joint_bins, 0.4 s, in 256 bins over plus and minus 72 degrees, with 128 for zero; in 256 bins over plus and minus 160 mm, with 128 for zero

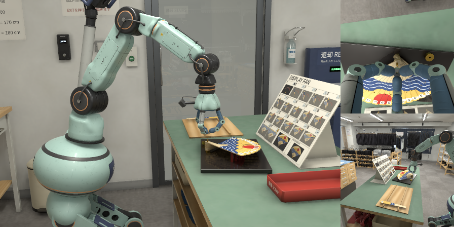R joints 34 19 96 8 57 -91, 402 -273 91, 0 0 -100, 60 80 0, 12, tips 0 -14 132, 12 7 133, -12 7 133. Torso joints 163. Base. Camera 110 -1499 452, 12 97 -22, 99 -13 -3

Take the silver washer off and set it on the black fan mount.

136 132 122 129 130 128 0 128 128 128 128 128 128 128 128 128 128 128 128 128
